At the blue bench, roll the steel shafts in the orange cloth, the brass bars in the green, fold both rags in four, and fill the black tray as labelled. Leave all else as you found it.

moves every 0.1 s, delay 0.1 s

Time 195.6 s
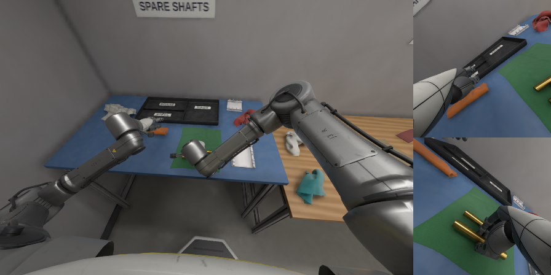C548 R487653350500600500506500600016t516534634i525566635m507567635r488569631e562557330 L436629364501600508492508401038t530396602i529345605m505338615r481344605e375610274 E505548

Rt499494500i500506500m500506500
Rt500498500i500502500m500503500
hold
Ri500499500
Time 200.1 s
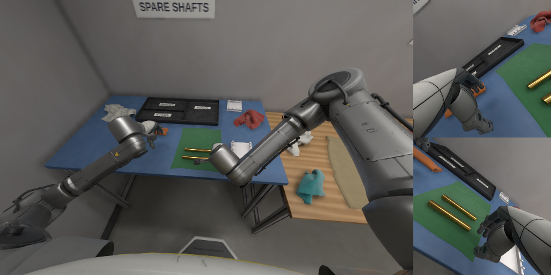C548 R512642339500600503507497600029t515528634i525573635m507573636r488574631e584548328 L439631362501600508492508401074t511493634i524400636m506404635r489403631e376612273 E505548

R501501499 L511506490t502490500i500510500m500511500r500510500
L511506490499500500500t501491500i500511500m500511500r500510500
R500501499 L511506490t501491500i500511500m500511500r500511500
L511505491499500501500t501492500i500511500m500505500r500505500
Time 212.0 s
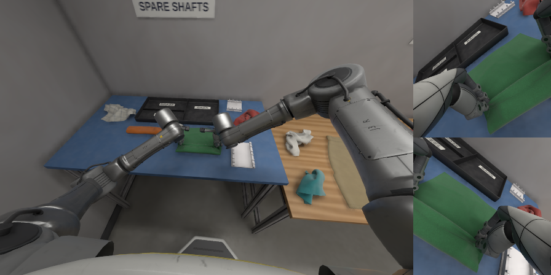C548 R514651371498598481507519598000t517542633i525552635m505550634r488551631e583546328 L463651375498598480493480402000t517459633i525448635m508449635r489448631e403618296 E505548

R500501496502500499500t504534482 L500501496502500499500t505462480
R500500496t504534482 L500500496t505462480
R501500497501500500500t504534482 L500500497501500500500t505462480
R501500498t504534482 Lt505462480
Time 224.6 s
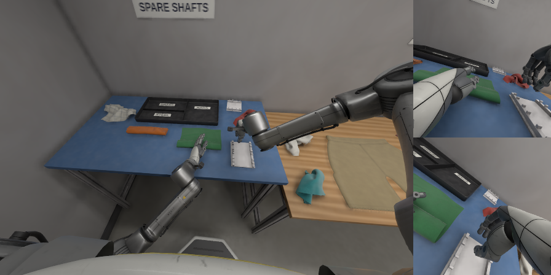C548 R542636372500600501507499600026t515530634i525572635m507572635r488572632e609537317 L507653360574555538531521407039t531395601i529345605m505335610r481342604e431647245 E505548

Lr495503503
Lr495504504
hold
hold
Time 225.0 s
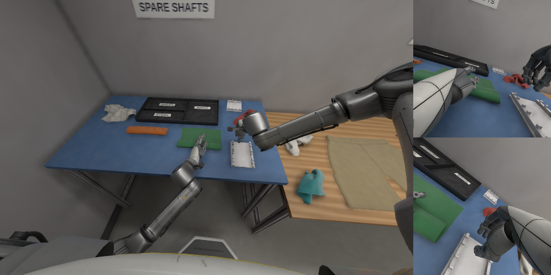C548 R542636372500600501507499600026t515530634i525572635m507572635r488572632e609537317 L507653360574555538531521407039t531395601i529345605m505335610r481343604e431647245 E505548

Lr496504504
hold
Lr496505504
hold
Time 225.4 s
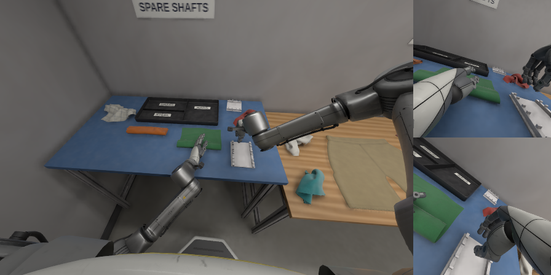C548 R542636372500600501507499600026t515530634i525572635m507572635r488572632e609537317 L507653360574555538531521407039t531395601i529345605m505335610r481343605e431647245 E505548

L499501500r495504504
L499501501
L499502502r495502503
L500502504
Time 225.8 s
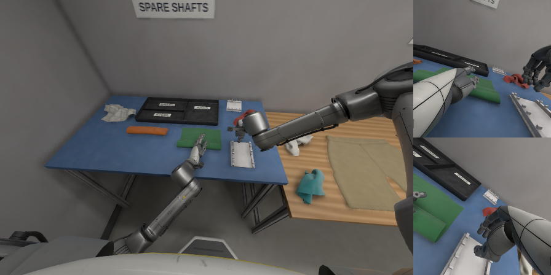C548 R542636372500600501507499600026t515530634i525572635m507572635r488572632e609537317 L507653361574555538531521407039t531395601i529345605m505335610r481345606e430647246 E505548

L500502506
L500503508
L501503509
L501503509
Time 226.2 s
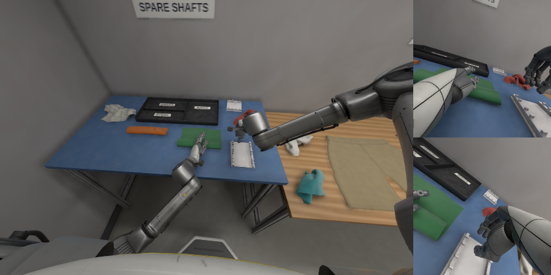C548 R542636372500600501507499600026t515530634i525572635m507572635r488572632e609537317 L507654364574555538531521407039t531395601i529345605m505335610r481344606e431647249 E505548

L501503509
L500503509r496503503
L500503510
L501503510
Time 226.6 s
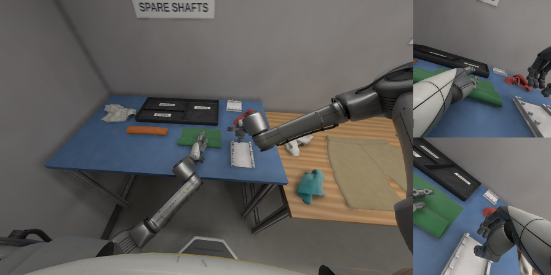C548 R542636372500600501507499600026t515530634i525572635m507572635r488572632e609537317 L507654368574555538531521407039t531395601i529345605m505335610r481344606e432647251 E505548

L501503510r496502502
L500503509r496502501
L500503509
L500503510r496501501
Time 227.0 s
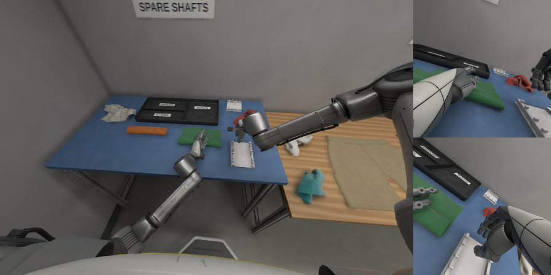C548 R542637372500600501507499600026t515530634i525572635m507572635r488572632e609537317 L507655372574556537531521407039t531395601i529345605m505335610r480345607e433646256 E505548

L500503509r497502502
L500502509r497502502
L500503509r497501501
L500503508
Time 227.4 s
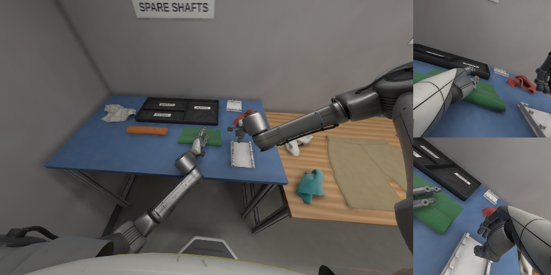C548 R542636372500600501507499600026t515530634i525572635m507572635r488572632e609537317 L508655376574556537531521407039t531395601i529345605m505335610r480345607e433645259 E505548

L500503506r497499500e499498509
L500502504e499498507
Le501499504
Lr498504504
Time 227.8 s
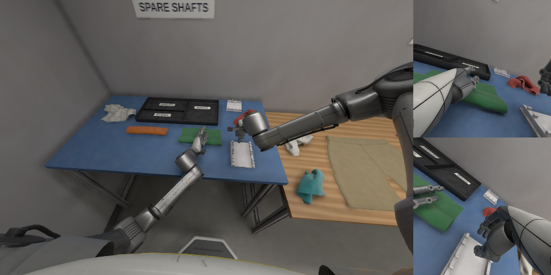C548 R542636372500600501507499600026t515530634i525572635m507572635r488572632e609537317 L508655378574556538531521407039t531395601i529345605m505335610r480342604e433645262 E505548

L501503499r498505505
Lr498504503
Lr498501500
hold
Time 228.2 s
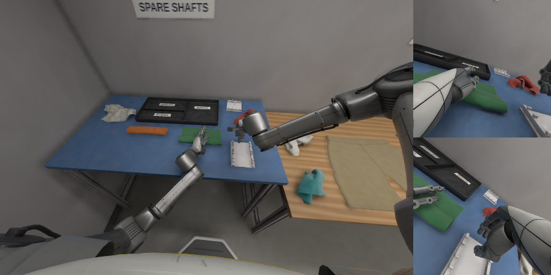C548 R542637372500600501507499600026t515530634i525572635m507572635r488572632e609537317 L508656378574556537531521407039t531395601i529345605m505335610r481345607e433645262 E505548

Lr498501501
hold
hold
Lr498502502
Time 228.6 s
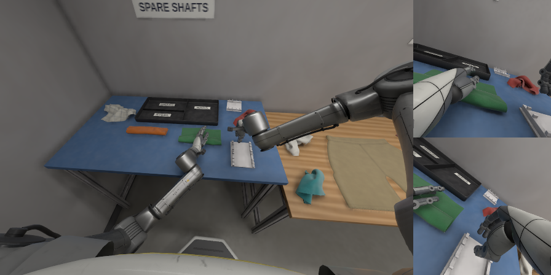C548 R542636372500600501507499600026t515530634i525572635m507572635r488572632e609537317 L508656378574556537531521407039t531395601i529345605m505335610r481345606e433645262 E505548

hold
hold
Lr497501502
hold
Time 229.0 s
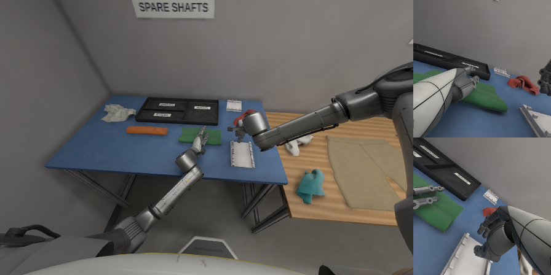C548 R542637372500600501507499600026t515530634i525572635m507572635r488572632e609537317 L508656378574556537531521407039t531395601i529345605m505335610r482346607e433645262 E505548

Lr497500501
Lr497500500
Lr497500500
hold
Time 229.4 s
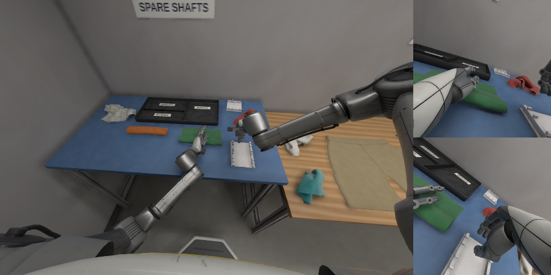C548 R542637372500600501507499600026t515530634i525572635m507572635r488572632e609537317 L508655378574556537531521407039t531395601i529345605m505335610r481343605e433645262 E505548

hold
hold
Lr497502502
hold
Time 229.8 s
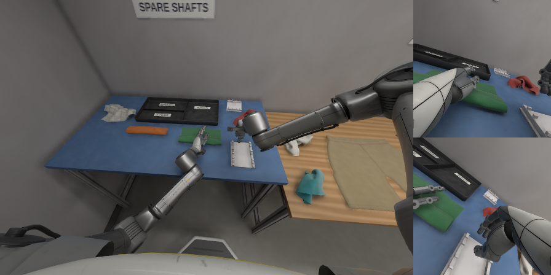C548 R542637372500600501507499600026t515530634i525572635m507572635r488572632e609537317 L508655378574556537531521407039t531395601i529345605m505335610r481342604e433645262 E505548

Lr496502503
hold
hold
L500500498r496504504
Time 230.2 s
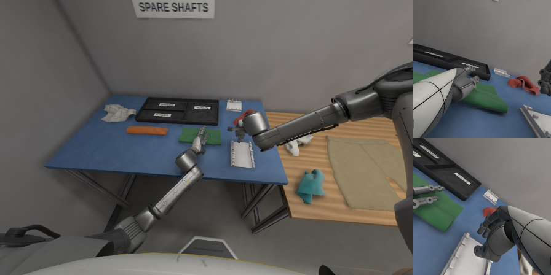C548 R542636372500600501507499600026t515530634i525572635m507572635r488572632e609537317 L508655378574556538531521407039t531395601i529345605m505335610r481342603e433645262 E505548

L500497498r496504504
L500491498r497503503
L500485497r498501501
L499480494r501499499
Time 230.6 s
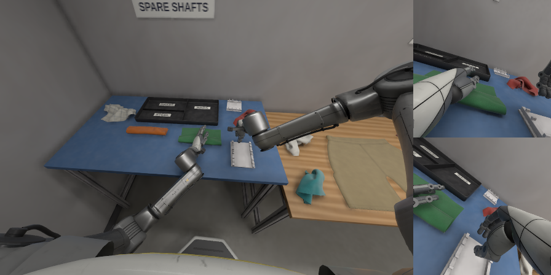C548 R542637372500600501507499600026t515530634i525572635m507572635r488572632e609537317 L508652377575555537532520407039t531395601i529345605m505335610r477346607e432645262 E505548

L499480490r503498498
L498485483
L498490477r502499499
L497495472e493503481
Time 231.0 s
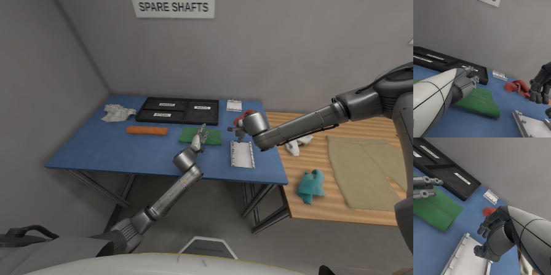C548 R542636372500600501507499600026t515530634i525572635m507572635r488572632e609537317 L507647373575555537532519407039t531395601i529345605m505335610r480344606e430645260 E505548

L498499471e493503479
L498503475
L498505481
L499508489
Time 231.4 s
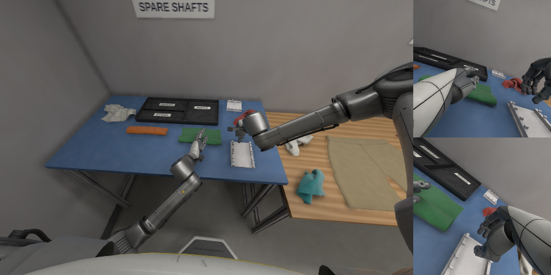C548 R542636372500600501507499600026t515530634i525572635m507572635r488572632e610537317 L507647362575555537532519407039t531395601i529345605m505335610r481344606e428646249 E505548

L499510494
L500510498
L500508499
L499506499
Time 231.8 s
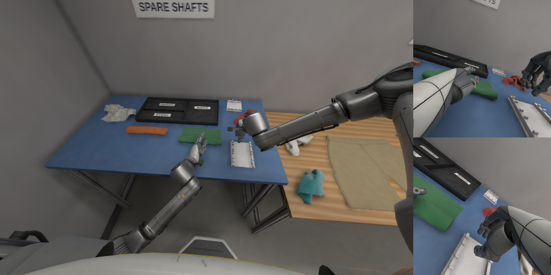C548 R542636372500600501507499600026t515530634i525572635m507572635r488572632e609537317 L507651360575555537532519407039t531395601i529345605m505335610r481344606e429647247 E505548

L499503499
hold
hold
hold
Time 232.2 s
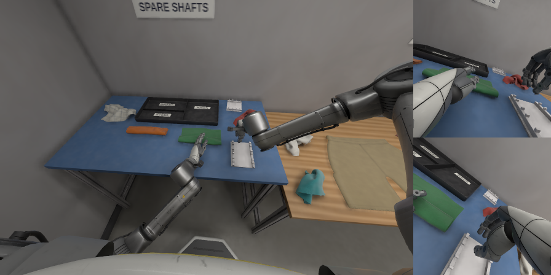C548 R542636372500600501507499600026t515530634i525572635m507572635r488572632e609537317 L507652360575555537532520407039t531395601i529345605m505335610r482343605e430647246 E505548

L500500500
L500500501r498501500
L500500504
L500500506r498501501
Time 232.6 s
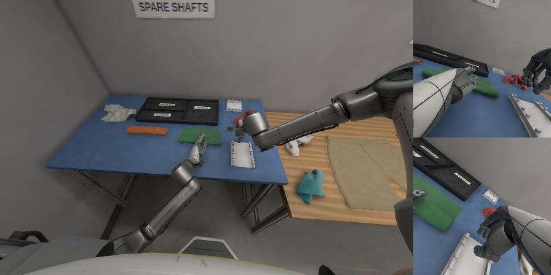C548 R542636372500600501507499600026t515530634i525572635m507572635r488572632e609537317 L507652361575555537532520407039t531395601i529345605m505335610r482343605e430647246 E505548

L500500508r498501501
L500500509
L501501510
L501502509r497502502
